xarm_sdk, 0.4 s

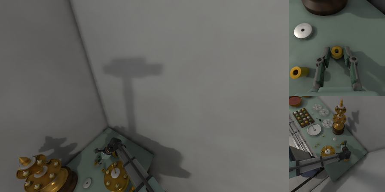R 129 728 23, -66 39 -64, 51 86 0, 33. Base. Camera 31 216 909, 71 43 -56, 52 -85 0
arm.set_servo_cartesian([129.1, 727.9, 22.9, 180.0, -50.1, 149.1])
arm.set_gripper_position(290)
base.move(0.0, 0.0, 0.0)

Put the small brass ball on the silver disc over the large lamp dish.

arm.set_servo_cartesian([129.2, 722.1, 69.2, 180.0, -50.0, 149.1])
arm.set_gripper_position(175)
base.move(-0.1, 0.0, 0.0)
